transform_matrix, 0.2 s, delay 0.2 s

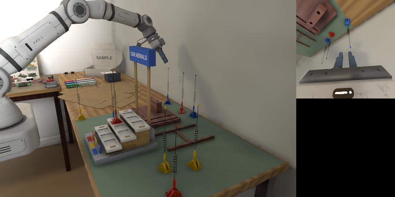R 837 47 258, 39 -32 -86, 63 78 -1, 17. Base. Camera 159 -866 431, 50 80 -33, 85 -53 -1
matrix: -0.670 0.631 0.392 0.837 0.541 0.776 -0.325 0.047 -0.509 -0.005 -0.861 0.258; gripper: 0.017
base: 0.000 0.000 0.000

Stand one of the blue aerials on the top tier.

matrix: -0.663 0.628 0.407 0.861 0.535 0.778 -0.329 0.053 -0.524 0.000 -0.852 0.241
